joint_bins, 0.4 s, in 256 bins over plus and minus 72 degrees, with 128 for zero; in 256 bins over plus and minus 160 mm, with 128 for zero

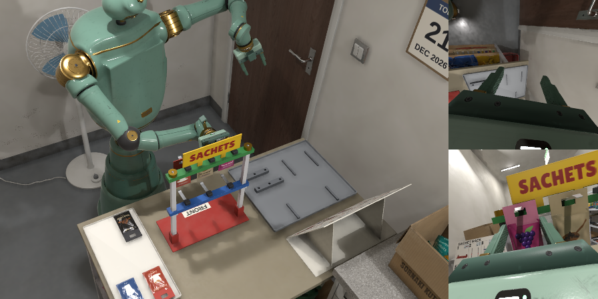R joints 57 1 -83 70 -18 -112 -47, 600 -27 353, 89 -33 32, -35 -94 -1, 66. L joints 126 76 -114 127 120 -124 61, 381 416 386, 21 37 -90, 45 78 43, 77. Torso joints 454. Base. Camera 1314 -998 1543, -43 57 -70, 76 65 7

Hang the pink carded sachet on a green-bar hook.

128 128 128 128 128 128 128 187 128 128 128 128 128 128 128 178 128 128 128 128
